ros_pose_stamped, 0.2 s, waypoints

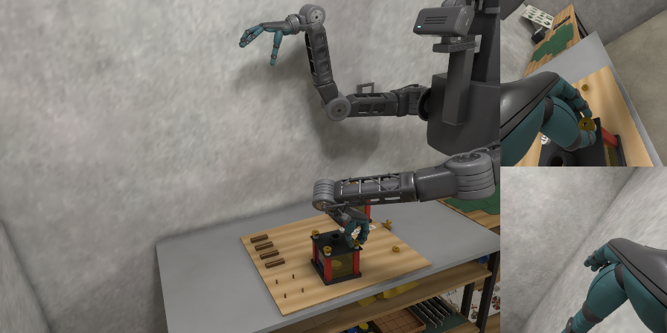R 666 -286 709, 59 -6 -80, 80 -7 59, 96, tips 15 -12 123, 21 106 124, 4 106 125, -13 107 122. L 527 83 144, 0 0 -100, 98 19 0, 20, tips 15 -29 125, 24 -64 126, 6 -64 125, -10 -40 65. Base. Camera 1069 879 830, -25 -88 -39, -94 31 -10
right_pose: {position: {x: 0.6660, y: -0.2861, z: 0.7091}, orientation: {x: 0.699, y: 0.643, z: 0.209, w: 0.232}}
right_gripper: {position: 0.0960}
right_thumb: {thumb_x: 0.0149, thumb_y: -0.0120, thumb_z: 0.1231}
right_index: {index_x: 0.0211, index_y: 0.1057, index_z: 0.1242}
right_middle: {middle_x: 0.0039, middle_y: 0.1063, middle_z: 0.1253}
right_ring: {ring_x: -0.0126, ring_y: 0.1067, ring_z: 0.1216}
left_pose: {position: {x: 0.5275, y: 0.0830, z: 0.1441}, orientation: {x: -0.637, y: -0.771, z: 0.001, w: 0.001}}
left_gripper: {position: 0.0196}
left_thumb: {thumb_x: 0.0154, thumb_y: -0.0293, thumb_z: 0.1247}
left_index: {index_x: 0.0239, index_y: -0.0636, index_z: 0.1259}
left_middle: {middle_x: 0.0060, middle_y: -0.0642, middle_z: 0.1255}
left_ring: {ring_x: -0.0099, ring_y: -0.0401, ring_z: 0.0655}
base: {forward: 0.0000, left: 0.0000, turn_left: 0.000}

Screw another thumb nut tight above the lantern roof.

right_pose: {position: {x: 0.6661, y: -0.2861, z: 0.7092}, orientation: {x: 0.699, y: 0.643, z: 0.209, w: 0.232}}
left_pose: {position: {x: 0.5275, y: 0.0830, z: 0.1441}, orientation: {x: -0.647, y: -0.762, z: 0.001, w: 0.001}}
left_gripper: {position: 0.0019}
left_thumb: {thumb_x: 0.0173, thumb_y: -0.0486, thumb_z: 0.1180}
left_index: {index_x: 0.0219, index_y: -0.0526, index_z: 0.1221}
left_middle: {middle_x: 0.0055, middle_y: -0.0549, middle_z: 0.1218}
left_ring: {ring_x: -0.0099, ring_y: -0.0401, ring_z: 0.0626}
base: {forward: 0.0001, left: 0.0000, turn_left: 0.000}
